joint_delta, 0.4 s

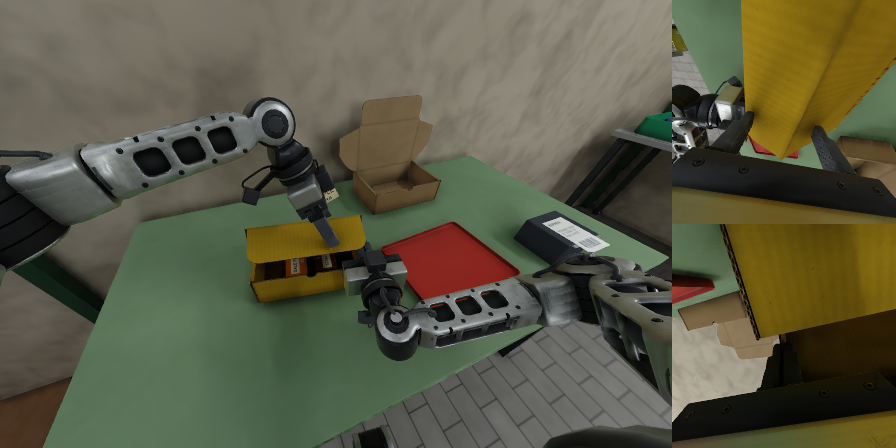R joints 49 44 -97 126 -41 -89 100, 452 -141 897, 100 -3 -8, 3 100 0, 2. L joints 89 13 -83 82 100 -78 -22, 447 -71 961, -7 -37 -92, 100 -2 -7, 81. Torso joints 372. Base. Head -12 41. Camera 121 -17 1253, 74 -16 -66, -21 -98 0

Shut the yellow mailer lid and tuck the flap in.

R499500501498498502501522 L494500496493495505497499 B500500500 E499500
